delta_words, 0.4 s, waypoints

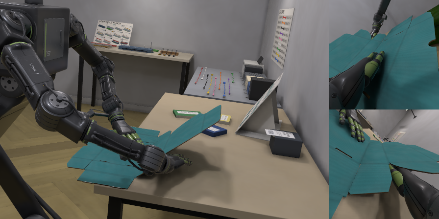R 75 552 1156, 23 92 32, 34 -39 86, 28, tips 53 105 74, 27 144 97, 4 153 102, -17 142 101, -39 118 91. L -103 575 1403, 17 95 -25, -52 30 80, 30, tips 56 -104 74, 27 -143 96, 5 -155 100, -17 -145 97, -40 -121 88. Base. Camera 1293, 3 26 97, 99 -11 0

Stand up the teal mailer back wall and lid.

R left 15 up 10 away 51 tipnear 5 ccw 15 tipleft 5 open 2t504498500i500500500m500500500r499503496l499504495 L left 2 down 9 away 3 tipaway 3 cw 1 tipleft 2 close 14t500500501i498502503m502508510r499503503l499498497 B500500500
